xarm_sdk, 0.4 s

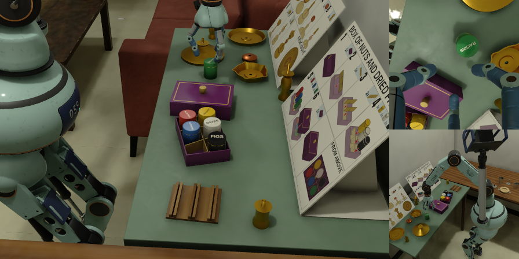R 425 234 890, 0 -1 -100, 100 0 0, 61, tips 0 -39 146, 33 19 146, -33 19 147. Base. Camera 460 -941 1476, -6 80 -60, 100 7 0
arm.set_servo_cartesian([425.2, 233.7, 889.7, 179.9, 0.7, 90.1])
arm.set_gripper_position(366)
arm.move_thumb(0.0, -39.0, 146.5)
arm.move_index(33.3, 19.4, 146.2)
arm.move_middle(-33.2, 19.1, 146.7)
base.move(0.0, 0.0, 0.0)

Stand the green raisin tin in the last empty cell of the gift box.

arm.set_servo_cartesian([430.5, 280.5, 869.9, 179.9, 0.2, 90.1])
arm.move_thumb(0.0, -38.5, 146.8)
arm.move_index(33.1, 19.2, 146.5)
arm.move_middle(-33.3, 18.8, 146.6)
base.move(-0.2, 0.0, 0.0)
